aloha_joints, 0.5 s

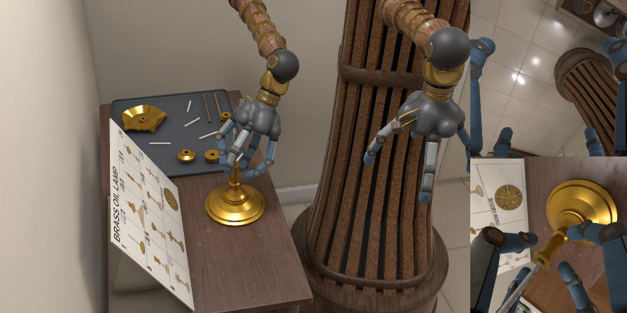R joints -58 -46 33 117 -12 -64 -33, 428 -436 136, 47 -34 -82, 33 92 -20, 53, tips 0 -36 179, 50 0 179, 0 36 179, -54 0 179. L joints -89 46 91 107 -47 -101 76, 533 -13 289, 0 0 -100, 0 -100 0, 195, tips 0 110 179, 110 0 179, 0 -110 179, -110 0 179. Torso joints 697. Base. Camera 1589 -261 1134, -76 -12 -63, -15 99 0
[-1.559, 0.804, 1.595, 1.867, -0.822, -1.758, 1.326, 1.00, 0.000, 0.110, 0.179, 0.110, 0.000, 0.179, 0.000, -0.110, 0.179, -0.110, 0.000, 0.179, -1.014, -0.811, 0.571, 2.037, -0.208, -1.122, -0.573, 0.27, 0.000, -0.036, 0.179, 0.050, 0.000, 0.179, 0.000, 0.036, 0.179, -0.054, 0.000, 0.179, 0.697, 0.000, 0.000, 0.000]

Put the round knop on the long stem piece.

[-1.559, 0.804, 1.595, 1.867, -0.822, -1.758, 1.326, 1.00, 0.000, 0.110, 0.179, 0.110, 0.000, 0.179, 0.000, -0.110, 0.179, -0.110, 0.000, 0.179, -0.916, -0.834, 0.351, 2.150, -0.368, -1.210, -0.481, 0.35, 0.000, -0.044, 0.179, 0.044, 0.000, 0.179, 0.000, 0.044, 0.179, -0.045, 0.000, 0.179, 0.697, 0.000, 0.000, 0.000]
